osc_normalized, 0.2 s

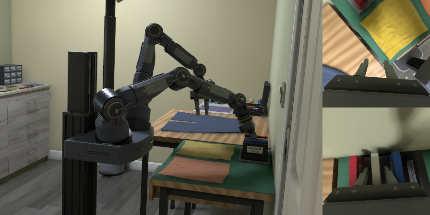R 666 165 857, 50 0 -87, 0 -100 0, 46. L 372 326 953, 15 -15 -98, -70 -71 0, 46. Base. Camera 654 -1681 1305, -24 96 -16, 97 25 5

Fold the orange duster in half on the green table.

[-0.007, -0.010, 0.116, -0.001, 0.001, 0.007, 0.17, 0.000, 0.000, 0.000, 0.000, 0.000, 0.000, 0.17, 0.000, 0.000, 0.000]
